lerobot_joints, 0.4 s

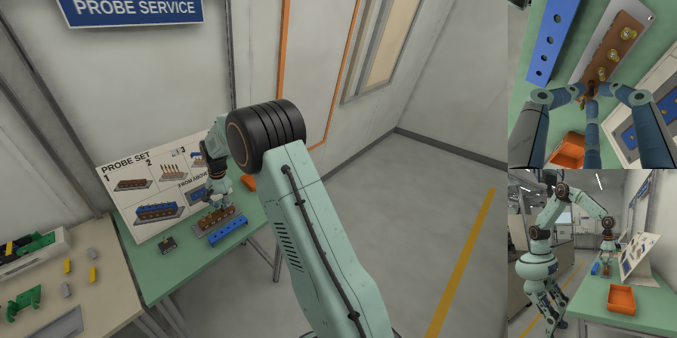R joints 10 34 88 1 51 -11, 538 -92 953, -1 0 -100, 100 0 -1, 20, tips 0 -18 146, 15 9 146, -15 9 146. Torso joints 289. Base. Camera 39 155 1553, 61 -50 -62, -63 -77 0
{"j1.pos": 9.6, "j2.pos": 34.4, "j3.pos": 87.8, "j4.pos": 1.5, "j5.pos": 51.2, "j6.pos": -10.7, "grip.pos": 14, "thumb_x.pos": 0.0, "thumb_y.pos": -18.3, "thumb_z.pos": 146.5, "index_x.pos": 15.2, "index_y.pos": 9.0, "index_z.pos": 146.5, "middle_x.pos": -15.2, "middle_y.pos": 8.6, "middle_z.pos": 146.3, "t1.pos": 289.4, "forward.pos": 0.0, "left.pos": 0.0, "turn_left.pos": 0.0}

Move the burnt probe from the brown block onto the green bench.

{"j1.pos": 9.6, "j2.pos": 35.1, "j3.pos": 88.3, "j4.pos": 1.7, "j5.pos": 49.8, "j6.pos": -11.1, "grip.pos": 14, "thumb_x.pos": 0.0, "thumb_y.pos": -18.4, "thumb_z.pos": 147.1, "index_x.pos": 15.7, "index_y.pos": 9.5, "index_z.pos": 146.7, "middle_x.pos": -15.7, "middle_y.pos": 8.9, "middle_z.pos": 146.5, "t1.pos": 289.5, "forward.pos": 0.0, "left.pos": 0.1, "turn_left.pos": 0.0}
